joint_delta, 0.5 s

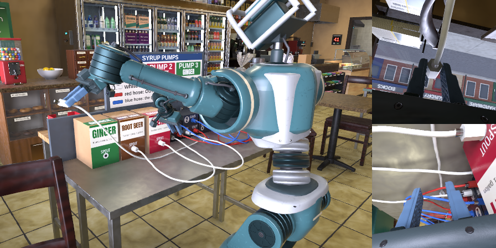R joints 92 -10 -114 52 -95 99 -40, 540 -39 915, 10 -56 -82, 98 18 0, 35. L joints 128 58 -124 101 -120 114 -66, 460 492 1136, 5 82 -58, -100 5 -1, 21. Torso joints 391. Base. Camera -461 844 1326, 70 -66 -27, -68 -73 2

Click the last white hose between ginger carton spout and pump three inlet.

R450443483406486480481500 L589602466438366468323479 B500500500
